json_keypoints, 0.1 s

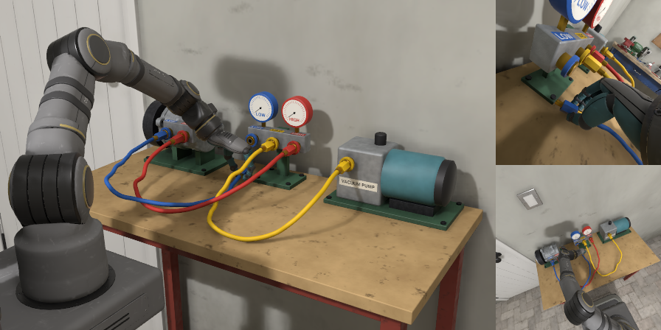R 580 22 35, 23 -5 -97, 5 -100 6, 12, tips 12 25 104, 19 50 106, 3 49 105. Base. Camera -439 -690 513, 77 53 -35, 56 -83 -2
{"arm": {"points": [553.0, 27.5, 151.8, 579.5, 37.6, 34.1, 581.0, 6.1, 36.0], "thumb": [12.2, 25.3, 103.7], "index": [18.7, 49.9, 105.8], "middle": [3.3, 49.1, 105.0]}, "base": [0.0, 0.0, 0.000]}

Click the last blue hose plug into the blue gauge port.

{"arm": {"points": [543.9, 18.1, 194.1, 570.1, 34.6, 77.7, 570.1, 14.7, 76.6], "thumb": [15.7, 48.8, 94.7], "index": [16.6, 32.0, 97.6], "middle": [3.9, 40.5, 100.5]}, "base": [0.1, 0.1, 0.000]}
